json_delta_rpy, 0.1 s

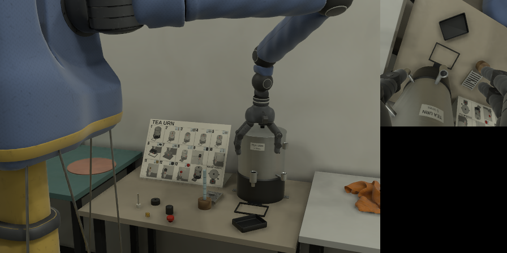R 721 -382 275, 5 5 -100, -51 86 2, 128, tips 0 -76 177, 15 74 178, -15 75 178. Base. Camera -774 -907 779, 85 46 -26, 48 -88 -1

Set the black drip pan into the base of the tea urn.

{"arm": {"position": {"x": -16.6, "y": -3.9, "z": -14.0}, "rotation": {"roll": 0.3, "pitch": -0.3, "yaw": 1.9}}}
